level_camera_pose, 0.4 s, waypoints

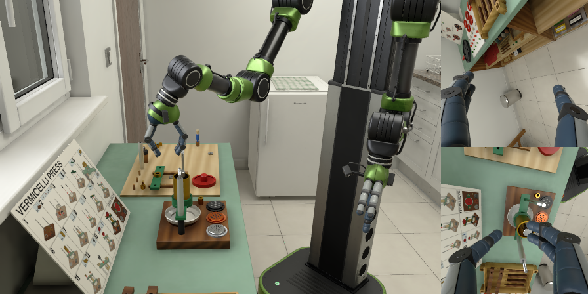R -151 432 1055, 6 100 2, 96 -6 27, 41, tips 0 -29 146, 12 29 146, -12 29 146. L 365 515 820, -34 70 -63, 33 71 62, 126, tips 0 75 145, 12 -74 147, -12 -74 147. Base. Camera 683, 0 37 93, 100 -1 0
R462608514506600502596494527041t500500500i500500500m500500500 L591629455466570437533571562126t500500500i500500500m500500500 B500500500

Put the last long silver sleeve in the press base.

R441615547505600501600495500041 Lm500499500
